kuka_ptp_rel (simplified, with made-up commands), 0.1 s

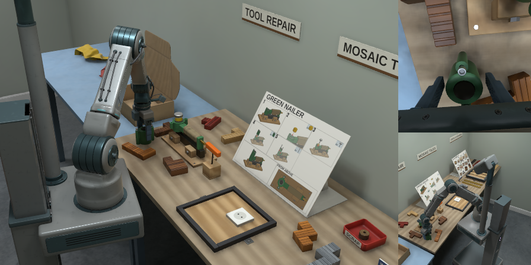R joints -56 43 10 99 -12 39 59, 294 477 40, 0 0 -100, 24 -97 0, 70. Torso joints 560. Base. Camera -5 -1241 980, 26 84 -48, 95 -30 0

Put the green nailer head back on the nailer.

; hold
